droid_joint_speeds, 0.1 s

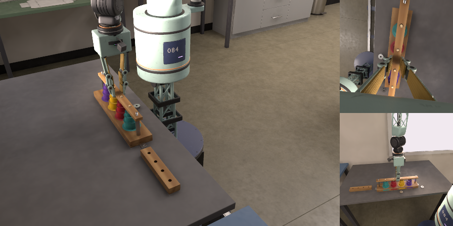R joints 48 40 136 -1 5 -48, 388 -393 931, 0 0 -100, 2 -100 0, 27. Torso joints 235. Base. Camera 1492 -731 1574, -74 38 -56, 46 89 -1

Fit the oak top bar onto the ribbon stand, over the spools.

[0.00, 0.00, 0.00, 0.02, 0.01, -0.02, 0.99, 0.000, 0.000, 0.000, 0.00]
